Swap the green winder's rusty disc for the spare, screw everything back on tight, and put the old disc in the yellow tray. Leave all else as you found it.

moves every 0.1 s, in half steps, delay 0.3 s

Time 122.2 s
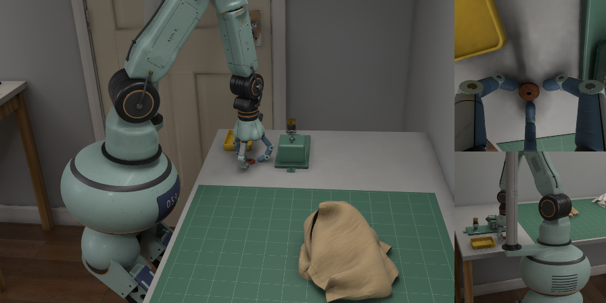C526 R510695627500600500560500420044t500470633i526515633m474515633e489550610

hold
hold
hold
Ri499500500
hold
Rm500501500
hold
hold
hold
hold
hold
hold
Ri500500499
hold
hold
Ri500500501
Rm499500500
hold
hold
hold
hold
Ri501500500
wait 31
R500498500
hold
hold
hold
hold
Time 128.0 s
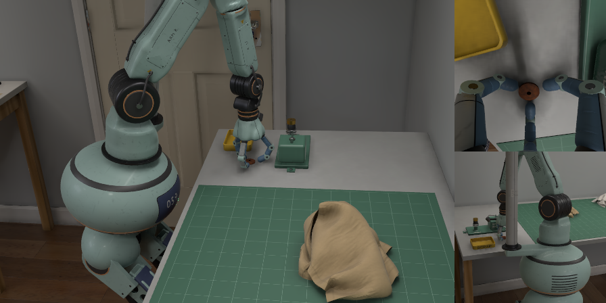C526 R510695627500600500560500420044t500470633i526515633m474515632e489550610

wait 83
R497500503t500498500i501501500m499501500
R496502505
hold
hold
hold
Rt500511500i490494500m510494500
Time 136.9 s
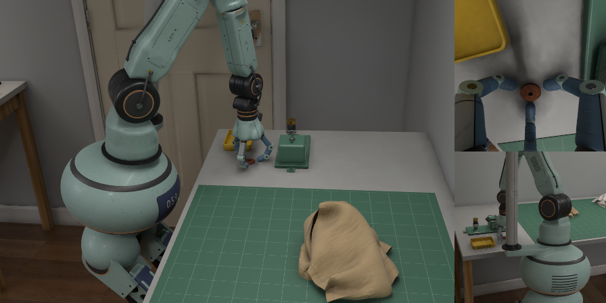C526 R510695628500600500560500420047t500468633i527516633m473516632e489550610

hold
Rt500511500i490494500m510494500
Rt500501499i499499499m501499499
Rt500501498i497499497m503498497
Rt500503496i494497495m506497495
Ri494497496m506497496
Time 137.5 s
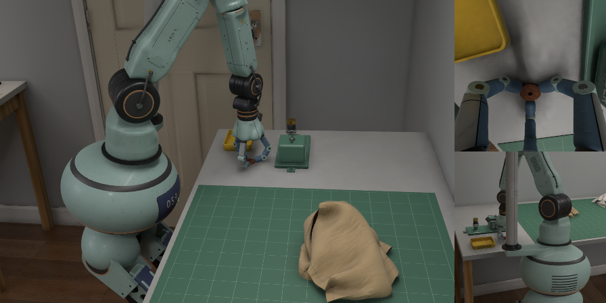C526 R510695628500600500560500420029t500478633i520511633m480511633e489550610

Rt500505498i494497497m506497497
hold
hold
R500484500
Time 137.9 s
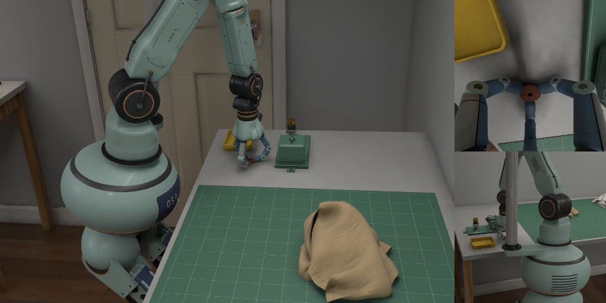C526 R510696628500600500560500420028t500478631i519511631m481511631e489550610

R499466502500498500500m506496497
R498450509497486497500
R496444520493472496500
R496462533488456495500
